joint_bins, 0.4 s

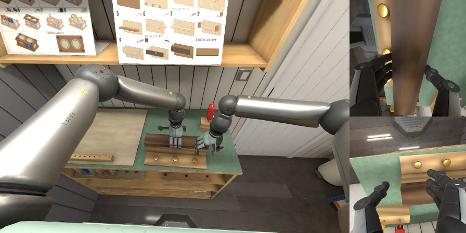R joints 86 38 -103 107 -73 -6 69, 477 -157 1023, -1 7 -100, 2 100 7, 83, tips 0 -51 145, 23 50 147, 0 49 147, -23 50 147. L joints 97 2 -127 79 -54 14 -13, 548 12 991, -1 0 -100, 100 -3 -1, 64, tips 0 43 145, 23 -39 147, 0 -39 147, -23 -39 147. Torso joints 917. Base. Head 2 47. Camera 137 2 1643, 68 3 -73, 4 -100 0

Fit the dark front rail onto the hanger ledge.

128 128 128 128 128 128 128 168 128 128 128 128 128 128 128 128 128 128 128 128 126 127 127 126 129 128 127 99 128 128 128 128 128 128 128 128 128 128 128 128 128 128 128 128 128 128
